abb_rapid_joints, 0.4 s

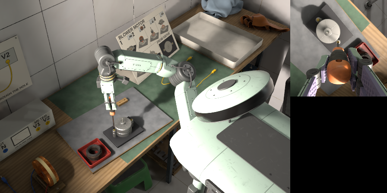R joints 38 114 -61 96 -59 115 -158, 631 112 1103, -4 -2 -100, -74 67 2, 31. Torso joints 613. Base. Camera -247 676 2148, 54 -47 -70, -65 -76 0
MoveAbsJ [38.4,113.6,-61.4,95.8,-59.3,115.1,-157.6], vmax, fine, tool0;
g_MoveTo 31.0;
Set_torso [613.0];
Set_base [0.0,0.0,0.0];

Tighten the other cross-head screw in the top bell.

MoveAbsJ [38.6,113.0,-61.7,96.7,-59.6,114.6,-157.3], vmax, fine, tool0;
g_MoveTo 0.0;
